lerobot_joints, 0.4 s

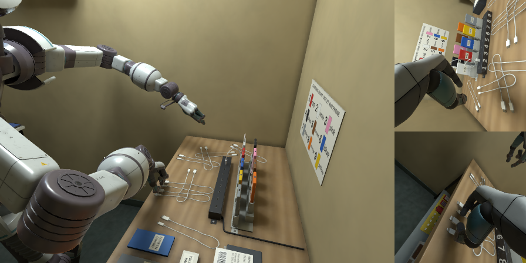R joints 79 35 -106 112 28 -43 28, 538 46 23, 24 -10 -96, 34 94 -2, 9, tips 24 37 134, 26 79 135, 9 55 93. L joints 88 71 -97 99 76 -10 -40, 757 396 202, 63 15 -76, -42 89 -17, 10, tips 22 -36 153, 23 -80 155, 8 -54 93. Torso joints 542. Base. Camera 611 -797 718, 9 89 -44, 100 -10 2
{"right_j1.pos": 79.1, "right_j2.pos": 34.8, "right_j3.pos": -105.9, "right_j4.pos": 112.3, "right_j5.pos": 27.8, "right_j6.pos": -43.0, "right_j7.pos": 27.7, "right_grip.pos": 8, "right_thumb_x.pos": 24.1, "right_thumb_y.pos": 37.4, "right_thumb_z.pos": 133.6, "right_index_x.pos": 26.1, "right_index_y.pos": 79.0, "right_index_z.pos": 135.5, "right_middle_x.pos": 8.7, "right_middle_y.pos": 54.6, "right_middle_z.pos": 93.0, "left_j1.pos": 87.9, "left_j2.pos": 71.1, "left_j3.pos": -97.1, "left_j4.pos": 99.3, "left_j5.pos": 75.9, "left_j6.pos": -10.1, "left_j7.pos": -40.5, "left_grip.pos": 9, "left_thumb_x.pos": 21.5, "left_thumb_y.pos": -36.2, "left_thumb_z.pos": 153.2, "left_index_x.pos": 23.3, "left_index_y.pos": -79.6, "left_index_z.pos": 154.9, "left_middle_x.pos": 8.4, "left_middle_y.pos": -54.4, "left_middle_z.pos": 92.8, "t1.pos": 542.0, "forward.pos": 0.0, "left.pos": 0.0, "turn_left.pos": 0.0}

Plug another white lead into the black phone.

{"right_j1.pos": 77.6, "right_j2.pos": 34.5, "right_j3.pos": -106.4, "right_j4.pos": 111.3, "right_j5.pos": 26.6, "right_j6.pos": -41.5, "right_j7.pos": 27.2, "right_grip.pos": 8, "right_thumb_x.pos": 24.0, "right_thumb_y.pos": 37.5, "right_thumb_z.pos": 133.6, "right_index_x.pos": 26.0, "right_index_y.pos": 79.2, "right_index_z.pos": 135.9, "right_middle_x.pos": 8.7, "right_middle_y.pos": 54.7, "right_middle_z.pos": 92.4, "left_j1.pos": 87.9, "left_j2.pos": 71.1, "left_j3.pos": -97.1, "left_j4.pos": 99.4, "left_j5.pos": 76.0, "left_j6.pos": -10.1, "left_j7.pos": -40.5, "left_grip.pos": 9, "left_thumb_x.pos": 21.1, "left_thumb_y.pos": -35.5, "left_thumb_z.pos": 153.3, "left_index_x.pos": 23.2, "left_index_y.pos": -80.4, "left_index_z.pos": 154.8, "left_middle_x.pos": 8.3, "left_middle_y.pos": -54.5, "left_middle_z.pos": 92.7, "t1.pos": 541.6, "forward.pos": 0.0, "left.pos": -0.1, "turn_left.pos": 0.0}
